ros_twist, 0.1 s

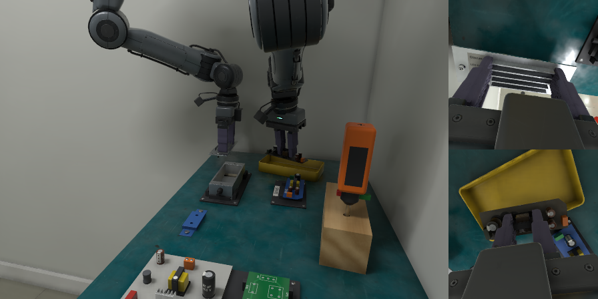R 394 28 72, 23 7 -97, 29 -96 0, 25. L 303 204 57, 0 0 -100, -71 -70 0, 80. Base. Camera -185 -580 326, 50 81 -30, 86 -52 2

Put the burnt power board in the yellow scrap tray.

right_twist: {linear: {x: 0.050, y: 0.016, z: -0.022}, angular: {x: 0.00, y: 0.00, z: 0.00}}
right_gripper: {position: 0.000}
left_twist: {linear: {x: 0.000, y: 0.000, z: 0.000}, angular: {x: 0.00, y: 0.00, z: 0.00}}
left_gripper: {position: 0.070}
cmd_vel: {linear: {x: 0.000, y: 0.000}, angular: {z: 0.00}}
